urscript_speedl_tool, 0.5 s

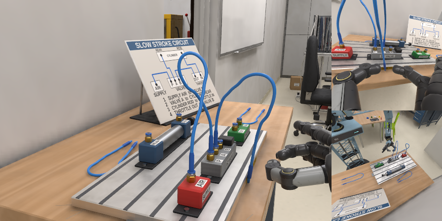R 216 256 617, -76 17 62, 61 -10 78, 27, tips 0 -26 158, 30 124 157, 0 24 160, -30 125 157. Base. Camera 319, 0 24 97, 100 0 0

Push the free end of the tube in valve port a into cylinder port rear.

speedl(in_tool([-0.011, -0.005, 0.016, -0.03, 0.05, 0.03]), a=5)
rq_move(208)
set_thumb([0.000, 0.000, 0.000])
set_index([0.000, 0.000, 0.000])
set_middle([0.000, 0.000, 0.000])
set_ring([0.000, 0.000, 0.000])
set_base([0.000, 0.000, 0.000])
